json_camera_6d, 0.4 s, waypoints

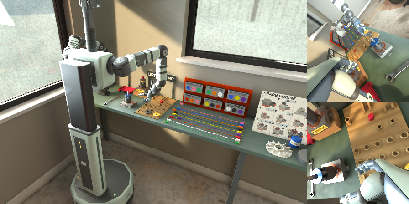R -96 -31 1675, -91 13 39, 38 63 68, 64, tips 12 1 105, 20 77 106, 6 77 105, -8 34 55. L -352 -272 1886, -2 89 46, -91 -21 36, 81, tips 13 10 103, 18 -89 104, 3 -89 105, -11 -90 102. Base. Camera 1638, 2 -89 -46
{"right": {"position": [-0.096, -0.031, 1.675], "rotation": [0.151, -0.766, 0.625, 0.380, 0.628, 0.679], "gripper": 0.064, "thumb": [0.012, 0.001, 0.105], "index": [0.020, 0.077, 0.106], "middle": [0.006, 0.077, 0.105], "ring": [-0.008, 0.034, 0.055]}, "left": {"position": [-0.352, -0.272, 1.886], "rotation": [-0.416, 0.414, -0.810, -0.909, -0.207, 0.362], "gripper": 0.081, "thumb": [0.013, 0.010, 0.103], "index": [0.018, -0.089, 0.104], "middle": [0.003, -0.089, 0.105], "ring": [-0.011, -0.090, 0.102]}, "base": [0.000, 0.000, 0.000]}

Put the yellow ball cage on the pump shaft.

{"right": {"position": [-0.067, -0.012, 1.660], "rotation": [-0.246, -0.816, 0.524, 0.512, 0.350, 0.785], "gripper": 0.064, "thumb": [0.012, 0.001, 0.105], "index": [0.020, 0.077, 0.106], "middle": [0.005, 0.078, 0.105], "ring": [-0.008, 0.034, 0.056]}, "left": {"position": [-0.352, -0.273, 1.886], "rotation": [-0.416, 0.413, -0.810, -0.909, -0.207, 0.362], "gripper": 0.081, "thumb": [0.013, 0.010, 0.103], "index": [0.018, -0.089, 0.104], "middle": [0.003, -0.089, 0.105], "ring": [-0.011, -0.090, 0.102]}, "base": [0.000, 0.000, 0.000]}
